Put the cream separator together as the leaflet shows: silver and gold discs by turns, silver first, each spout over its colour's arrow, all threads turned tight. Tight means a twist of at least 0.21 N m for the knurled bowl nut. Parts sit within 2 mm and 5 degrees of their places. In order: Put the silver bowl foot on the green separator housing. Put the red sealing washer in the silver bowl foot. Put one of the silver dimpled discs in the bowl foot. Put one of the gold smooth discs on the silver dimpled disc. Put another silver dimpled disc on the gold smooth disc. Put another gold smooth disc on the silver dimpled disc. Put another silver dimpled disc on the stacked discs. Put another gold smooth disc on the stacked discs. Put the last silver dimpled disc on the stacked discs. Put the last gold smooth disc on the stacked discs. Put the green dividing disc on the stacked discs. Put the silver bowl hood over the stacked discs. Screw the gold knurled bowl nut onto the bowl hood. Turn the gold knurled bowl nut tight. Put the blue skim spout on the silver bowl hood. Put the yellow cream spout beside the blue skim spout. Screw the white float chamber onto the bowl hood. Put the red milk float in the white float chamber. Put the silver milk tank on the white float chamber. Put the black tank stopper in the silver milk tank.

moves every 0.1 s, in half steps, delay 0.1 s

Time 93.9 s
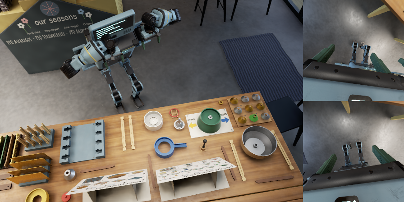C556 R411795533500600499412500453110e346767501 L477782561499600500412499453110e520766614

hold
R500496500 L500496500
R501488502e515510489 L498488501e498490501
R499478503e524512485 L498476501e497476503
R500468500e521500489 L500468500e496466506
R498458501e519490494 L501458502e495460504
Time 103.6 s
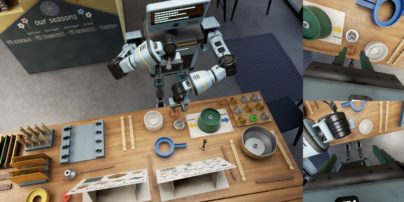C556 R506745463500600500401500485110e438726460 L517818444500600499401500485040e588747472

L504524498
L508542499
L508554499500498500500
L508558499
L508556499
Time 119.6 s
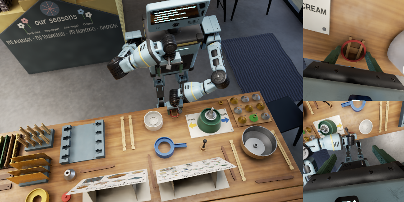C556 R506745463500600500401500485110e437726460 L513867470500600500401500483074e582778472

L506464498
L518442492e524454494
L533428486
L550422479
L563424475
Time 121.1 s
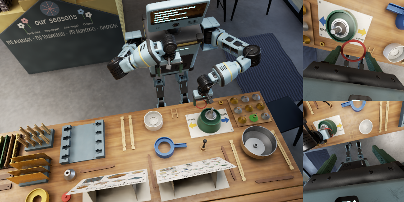C556 R506745463500600500401500485110e437726460 L559813452500600500401500483074e626746489

L578510469e533504527
L557532475
L533552486
L513560494
L502552499
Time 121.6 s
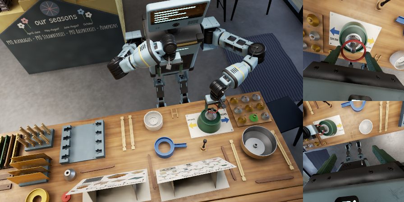C556 R506745463500600500401500485110e437726460 L573821447500600500401500483074e632749494

L500536500
L500518500500500500500
hold
L498500501
hold
hold
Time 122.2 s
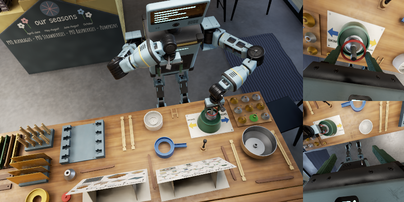C556 R506745463500600500401500485110e437726460 L573827447500600500401500483074e632753493

hold
L500516500
L500532500
L501544502e496516495
L500546500e496516495
L500536500501500502500
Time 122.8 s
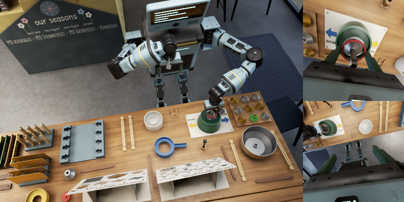C556 R506745463500600500401500485110e437726460 L573836447500600500401500483074e631757491

L500524500501500502511
L500512500
hold
hold
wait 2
L500482500
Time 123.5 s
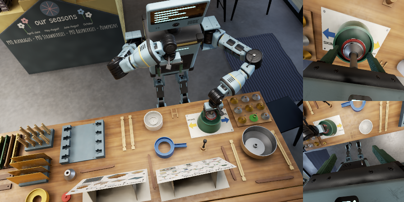C556 R506745463500600500401500485110e437726460 L573839447499600500401499483085e631759491

L500462500
L500434500
L503416501e507456510
L508414508499502498500e512452517
L516428517500506500496
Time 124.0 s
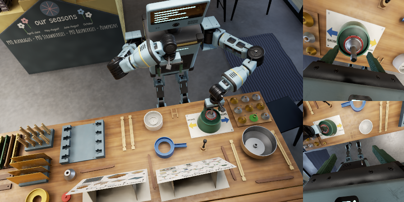C556 R506745463500600500401500485110e437726460 L573824447499600500401499484085e633750494

L536468537500518500500
L552510556500528500497
L563538564500534500500
L567546565500534500497
L575550557502534499500e549522573
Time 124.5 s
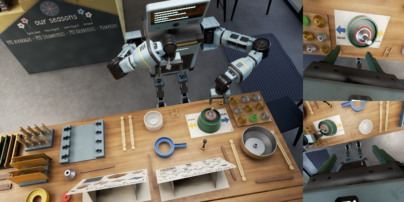C556 R506745463500600500401500485110e437726460 L585822460499600500400499506075e646753510

L580550544502536499500
L586552528500536500500
L591552515500536500496
L594550501499534498500
L593550493499534498500
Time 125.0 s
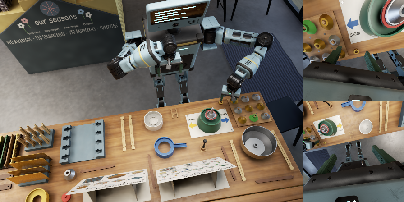C556 R506745463500600500401500485110e437726460 L608836469499600500408499539071e655759528

L585550489499532498500e508510523
L572552491500526500500
L544544492500516500500
L519536498
L504520498
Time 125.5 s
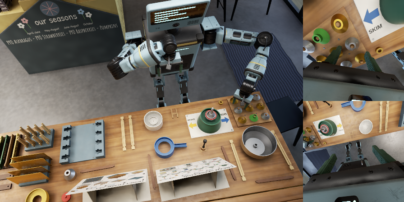C556 R506745463500600500401500485110e437726460 L626848467499600500418499558071e656762531

hold
hold
hold
L500514500
L500528500
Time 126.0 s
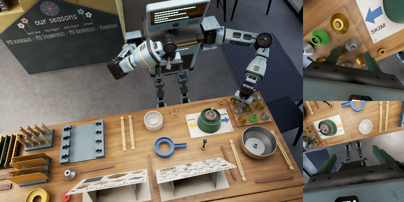C556 R506745463500600500401500485110e437726460 L627852467500600500419500558071e656763530

L500538500499500498500
L501540497
L499536498
L500528500
L500516500
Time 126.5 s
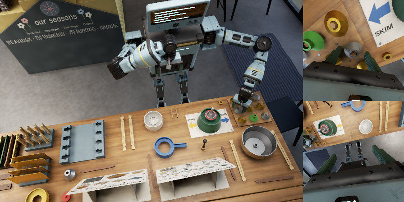C556 R506745463500600500401500485110e437726460 L627861467501600500419501558071e655766527

hold
hold
L500500500498500501483
hold
hold
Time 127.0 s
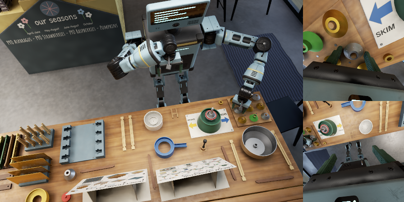C556 R506745463500600500401500485110e437726460 L627863467500600499419501558057e654767527

hold
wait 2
L500482500
L497464499e503482507
L485442496
L472426490
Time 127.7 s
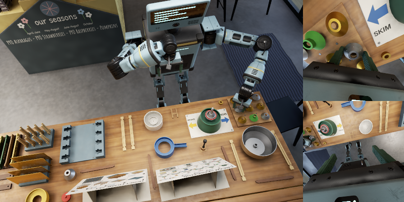C556 R506745463500600500401500485110e437726460 L625855466500600499419501558057e655763528

L452424484
L435428476
L427432473502500499500e481472451
L425434473e478470449
L423434474e473472448
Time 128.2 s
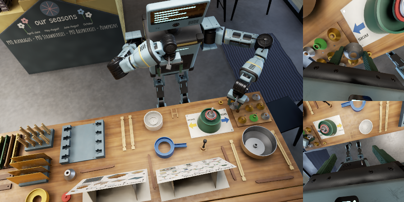C556 R506745463500600500401500485110e437726460 L611837461501600499419501558057e653758523

L423434474e471470449
L425436473e466468447
L425438473e461468445
L424436470
L421446473
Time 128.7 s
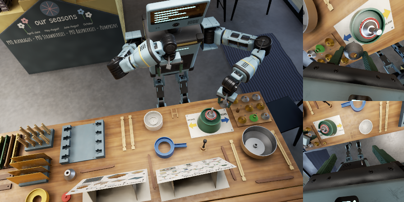C556 R506745463500600500401500485110e437726460 L590819453501600499419501558057e645750508

L423468472
L428496474
L453518483
L479526492
L496520500
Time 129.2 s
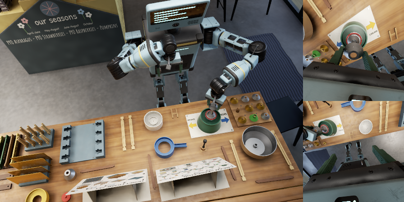C556 R505745463500600500401500485110e437726460 L573817447501600500419501558057e632748494

hold
hold
hold
L500514500e497500497
L499526498501500502500e496506495
L499528498
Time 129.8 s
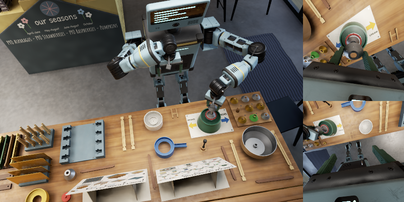C556 R506745463500600500401500485110e437726460 L573820447500600500419501558057e632749493

L502526499
L502530499
L500538500
L500550500
L500558500
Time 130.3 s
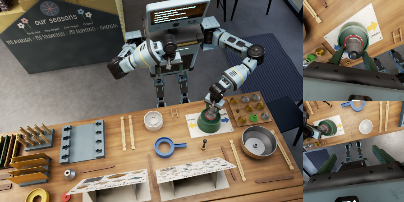C556 R506745463500600500401500485110e437726460 L573827447500600500419500558057e632752493

L499552503
L498536501500500500511
L500516500e496502495
hold
L500500500
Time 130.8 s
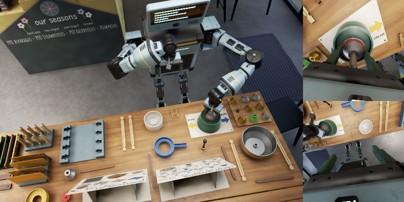C556 R506745463500600500401500485110e437726460 L573839447500600500419500558068e631758491

hold
hold
R500500500
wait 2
L500484500
L500464500
L499440498
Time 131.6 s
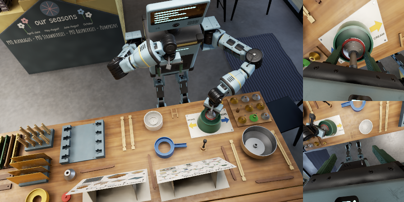C556 R506745463500600500401500485110e438726460 L573836447500600500418500558068e631756492

L503422501
L516414506e516456521
L532426514e528460534
L554472529e542486547
L575520537
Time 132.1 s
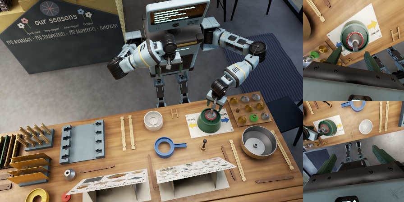C556 R505745463500600500401500485110e437726460 L577817449500600500419500558068e638748499

L584544538
L584548533
L585548520
L587550506e530520548
L587550491e519516533
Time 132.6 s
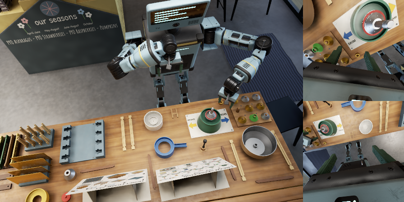C556 R506745463500600500401500485110e437726460 L598827457500600500419500558068e648754513

L586550478
L583550466
L580546459
L570548461
L556550469
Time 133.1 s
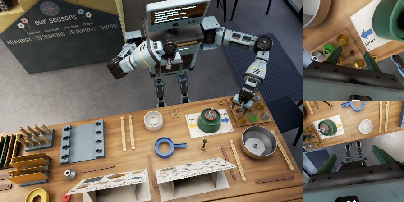C556 R506745463500600500401500485110e437726460 L621841451499600500419499558068e651759518

L533544481
L513532490
L503516497
hold
L498500501
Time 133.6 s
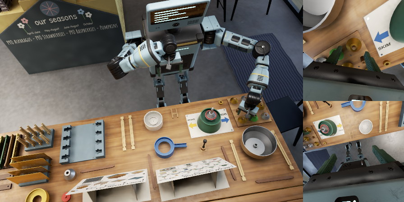C556 R506745463500600500401500485110e437726460 L630851446500600500419500558068e649764515

hold
L499504498
L497514499e496500491
L497528499
L497536499
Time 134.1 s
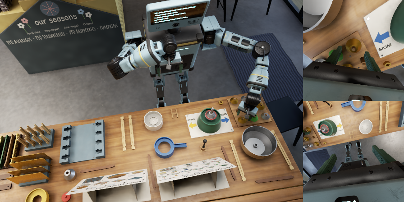C556 R506745463500600500401500485110e437726460 L629853446500600500419500558068e649764514

L499538498
L500536500
L500530500
L500516500
hold
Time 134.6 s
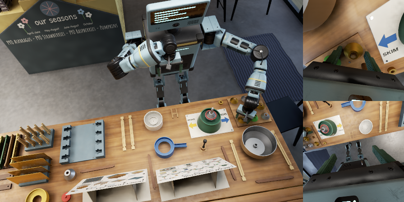C556 R506745463500600500401500485110e438726460 L629862446500600500419500558068e647768511

hold
L500500500500500500486
hold
hold
hold
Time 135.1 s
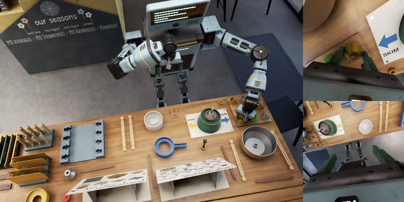C556 R506745463500600500401500485110e438726460 L629862446500600500419500558057e647769511

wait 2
L500484500
L497466499
L487442499e508470508
L472428501e505462507
L451422502
L433426501
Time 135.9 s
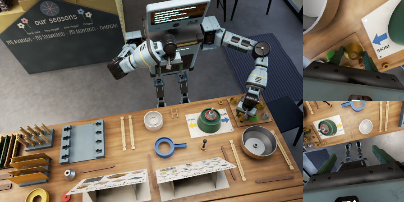C556 R506745463500600500401500485110e438726460 L626851446500600500419500558057e648763513

L423434503
L422434501
L420434502e483468475
L421434504e479466472
L423434503e477468471
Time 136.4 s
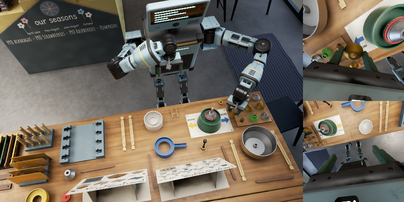C556 R506745463500600500401500485110e437726460 L604830446500600500419500558057e645753508

L422434501e474470470
L420438502e468468466
L418446503
L418470503
L425496502
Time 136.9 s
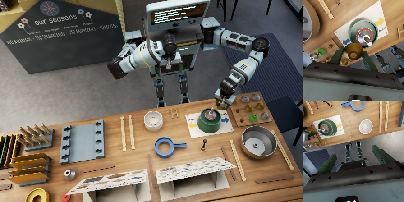C556 R506745463500600500401500485110e438726460 L582814447500600500419500558057e636746498

L450518500
L478526499
L496520500
hold
hold
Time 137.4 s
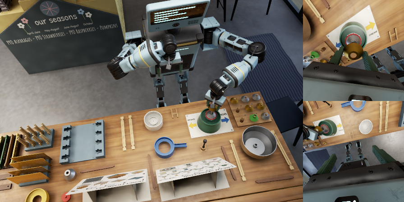C556 R506745463500600500401500485110e437726460 L573818447500600500418500558057e632748494

hold
L500512500
L500526500e496504495
L500530500
L500524500
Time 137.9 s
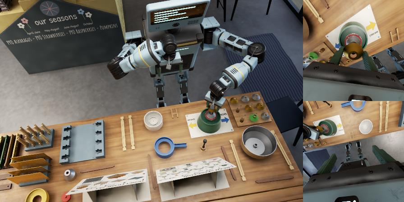C556 R506745463500600500401500485110e437726460 L573822447500600500419500558057e632749493

L500528500
L500536500
L500548500
L500556500
L500548500
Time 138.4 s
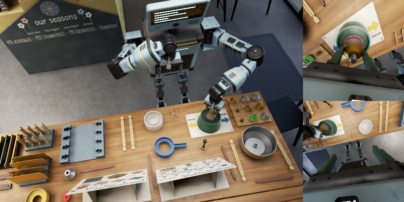C556 R506745463500600500401500485110e437726460 L573833447500600500419500558057e631755492

L500534500500500500511
L500518500
hold
hold
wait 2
L501482502
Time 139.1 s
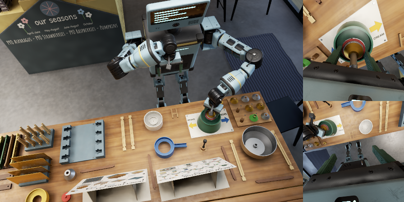C556 R506745463500600500401500485110e437726460 L573838447500600500419500558068e631757491

L500460500e502474504
L500434500e503460507
L503416503e505456511
L523418512
L546438526
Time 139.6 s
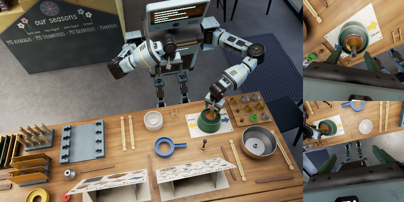C556 R505745463500600500401500485110e437726460 L575820448500600500419500558068e634748495

L568480540
L582520548
L588538551
L588540551e555520581
L588538551e546518582
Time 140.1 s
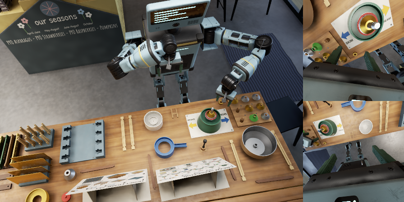C556 R506745463500600500401500485110e437726460 L594822459500600500419499558068e646751510

L586538552
L586538552
L588540551
L587538550
L588538551
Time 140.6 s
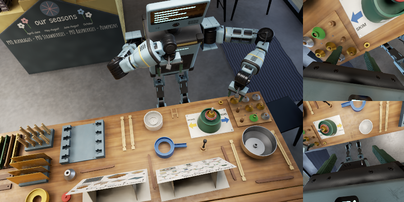C556 R506745463500600500401500485110e437726460 L620834475499600500419499558068e658759540

L588540551
L587540550
L581542546499500498500
L568544540
L543542525
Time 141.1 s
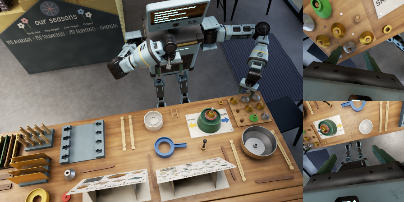C556 R506745463500600500401500485110e437726460 L642846489500600500419500558068e659763559

L517534510
L503520501
hold
hold
hold
L500514500
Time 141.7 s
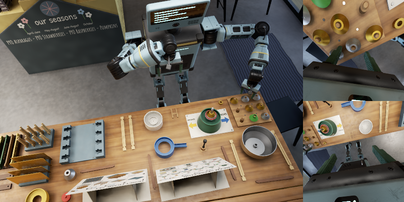C556 R506745463500600500401500485110e437726460 L644851490500600500419500558068e659764559

L502530499
L502540499
L500540500
L498538501
L498530501498500501500
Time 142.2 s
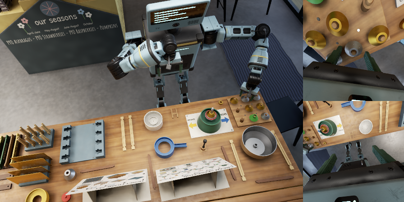C556 R506745463500600500401500485110e437726460 L644859490500600500419500558068e659765555

L500516500
hold
L500500500
L500500500500500500486
hold
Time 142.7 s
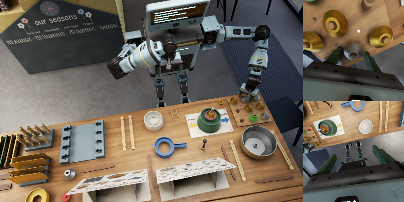C556 R506745463500600500401500485110e437726460 L644862490500600499419500558063e659765553

hold
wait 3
L500484500
L497466499
L485446491
L471432482
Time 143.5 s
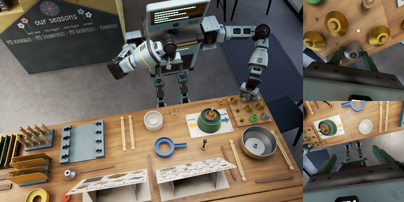C556 R506745463500600500401500485110e437726460 L644857490500600499419500558057e659764556

L450434469
L432444460
L424450455
L421450453e493480429
L422452455
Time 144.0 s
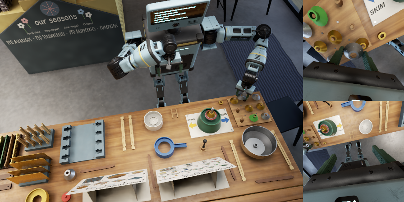C556 R506745463500600500401500485110e437726460 L630842481500600499419500558057e659763549

L424452455
L422454455
L421452453
L421452453e470472419
L424452455e463468420
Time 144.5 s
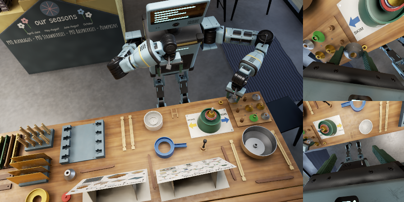C556 R506745463500600500401500485110e437726460 L606828467500600500419500558057e653755523

L424452455
L424452455
L421454453500500500500
L421460453
L424482456e444482435
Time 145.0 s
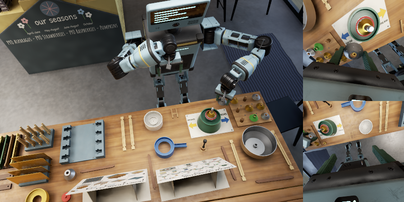C556 R506745463500600500401500485110e438726460 L585815454500600500419500558057e641748503

L433504461e448492444
L458520474e464504463
L483526490
L497518499
L500506500
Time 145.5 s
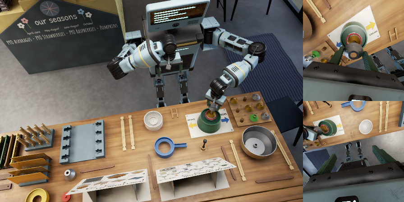C556 R506745463500600500401500485110e438726460 L573817447500600500418500558057e633749494

hold
hold
L500514500503500501500
L500526500
L500528500
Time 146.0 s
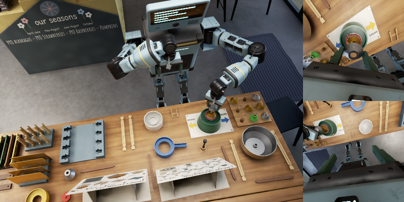C556 R506745463500600500401500485110e437726460 L573818447500600500418500558057e633749494

L500524500
L498526501
L498532501
L500546500
L502556499
